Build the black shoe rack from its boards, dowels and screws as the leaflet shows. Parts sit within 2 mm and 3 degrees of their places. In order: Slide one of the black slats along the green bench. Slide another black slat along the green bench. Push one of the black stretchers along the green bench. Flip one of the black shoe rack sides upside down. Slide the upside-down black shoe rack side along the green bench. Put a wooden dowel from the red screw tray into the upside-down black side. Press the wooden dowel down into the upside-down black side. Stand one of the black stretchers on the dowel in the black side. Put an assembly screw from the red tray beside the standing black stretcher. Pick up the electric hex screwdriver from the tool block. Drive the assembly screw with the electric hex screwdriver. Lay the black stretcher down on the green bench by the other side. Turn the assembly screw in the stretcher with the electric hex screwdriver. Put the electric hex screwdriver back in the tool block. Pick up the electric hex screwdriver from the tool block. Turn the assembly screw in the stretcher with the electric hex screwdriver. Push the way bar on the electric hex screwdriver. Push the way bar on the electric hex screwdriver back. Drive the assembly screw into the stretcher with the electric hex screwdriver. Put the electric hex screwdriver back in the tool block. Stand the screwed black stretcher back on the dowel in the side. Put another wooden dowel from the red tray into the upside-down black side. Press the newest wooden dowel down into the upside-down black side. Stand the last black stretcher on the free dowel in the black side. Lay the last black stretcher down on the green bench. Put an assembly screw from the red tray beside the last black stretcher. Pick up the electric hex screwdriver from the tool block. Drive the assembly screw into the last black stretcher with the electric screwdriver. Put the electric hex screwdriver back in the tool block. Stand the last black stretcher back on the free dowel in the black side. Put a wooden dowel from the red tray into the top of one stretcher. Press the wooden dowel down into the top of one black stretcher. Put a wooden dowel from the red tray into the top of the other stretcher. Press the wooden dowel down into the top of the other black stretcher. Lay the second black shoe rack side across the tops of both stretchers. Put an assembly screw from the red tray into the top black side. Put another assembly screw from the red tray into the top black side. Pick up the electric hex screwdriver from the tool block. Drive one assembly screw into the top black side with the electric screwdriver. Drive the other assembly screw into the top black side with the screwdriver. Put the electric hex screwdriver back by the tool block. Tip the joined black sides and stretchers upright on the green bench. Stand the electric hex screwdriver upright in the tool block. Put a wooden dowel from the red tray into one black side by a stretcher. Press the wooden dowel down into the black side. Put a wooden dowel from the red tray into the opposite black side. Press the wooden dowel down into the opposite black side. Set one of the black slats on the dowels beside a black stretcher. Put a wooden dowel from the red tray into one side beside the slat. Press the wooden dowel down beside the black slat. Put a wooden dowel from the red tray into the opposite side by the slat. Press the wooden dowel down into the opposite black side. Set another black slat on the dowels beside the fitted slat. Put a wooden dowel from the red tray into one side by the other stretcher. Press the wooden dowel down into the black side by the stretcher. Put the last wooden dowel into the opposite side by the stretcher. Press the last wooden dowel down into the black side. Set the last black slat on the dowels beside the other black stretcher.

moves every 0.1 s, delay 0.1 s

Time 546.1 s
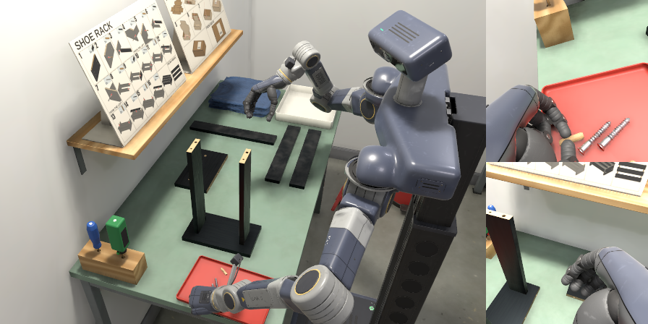C537 R516680540484587453405501532050t515514625i521579625m504579626r488580622l472582609e581694597 L476772434507593537598500481000t518464606i519447608m507455563r490458556l478458551e539673369

L501497500r500499500
L499496502500502501500t500497499i500503498m500500501r500500501l501501501
L497495504500504501500t500498500i500502499m500501502r500500502l501501502
L494497506500506500500m500501503r500501503l501501503
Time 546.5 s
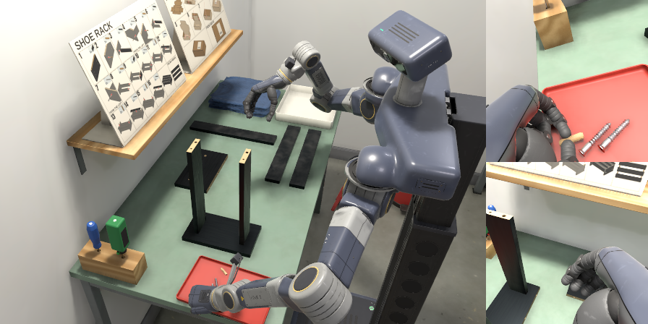C537 R516679540484587453405501532050t515514625i521579625m504579626r488580622l472582609e581694597 L476771434507593537598500479000t518464606i519447608m507455563r490457556l478458551e538671369

L491498507500508500500m500501503
L490498507500509500500m500500503r500501502e471485524
L492499506500508500500e486496513
L496502504500505500500e493502507
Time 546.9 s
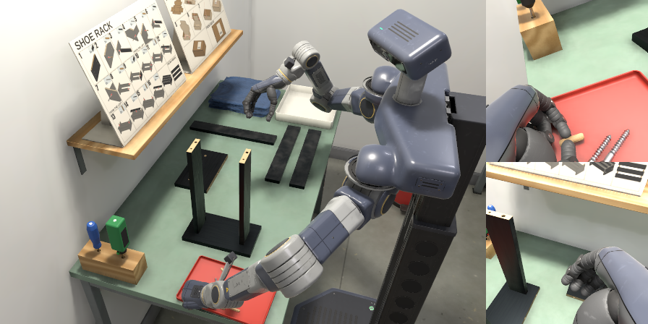C537 R516680540485587453405501532050t515514625i521579625m504579626r488580622l472582609e581694597 L472771437512593536595500468000t518464607i519447608m507456567r490459559l479459554e525662378

L499504502500502500500e495504505
L500503501500501500500e496505503
L501503501e499503501
L501503500t501497498i501503498l500501501
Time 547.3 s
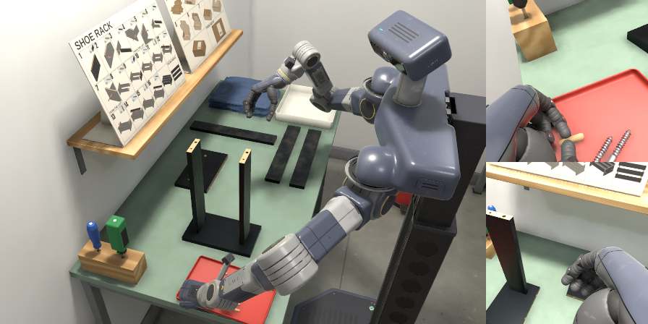C537 R516679540484587453405501532050t515514625i521579625m504579626r488580622l472582609e581694597 L471772438514593535593500464000t518464607i519447608m507456567r490459559l479459554e523663380

Li501504498m500500499r500499500
Lt501496498r500499499l500500499
Li500505497m500499498r500499498
Lt500495498i501505497m500499497r500499498l501499498
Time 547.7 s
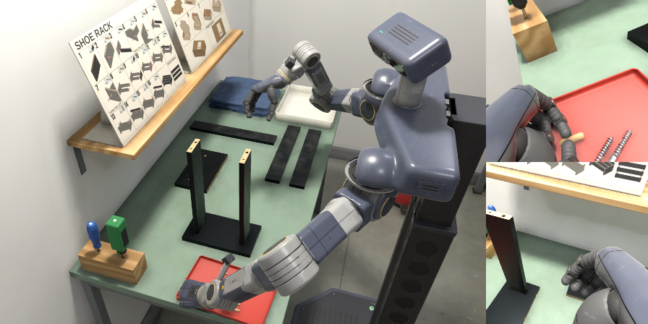C537 R516679540485587453405501532050t515514625i521579625m504579626r488580622l472582609e580695597 L471772438513593535593500464000t518464606i519447608m507456566r490458559l478460554e523663380

Lt500496498i501504497m500500498l500500499
Lt500499499i500501499m500501501r500500501l500500501
L503501500t500501500i500499500
L503500500t500502500i500498500
